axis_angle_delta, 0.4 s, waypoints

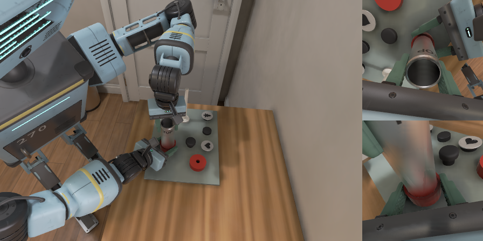R 414 254 30, -2 90 -43, 100 2 0, 58. L 410 259 127, 1 0 -100, -65 -76 -1, 48. Base. Camera 727 -85 733, -38 51 -77, 77 64 4

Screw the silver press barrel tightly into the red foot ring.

right position: -0.2 0.1 0.0; rotation: -0.31 0.09 0.95 0.5; gripper: 4.5
left position: 0.1 0.0 0.0; rotation: 0.13 0.88 0.45 0.1; gripper: 6.3
base: 0.0 0.0 0.0
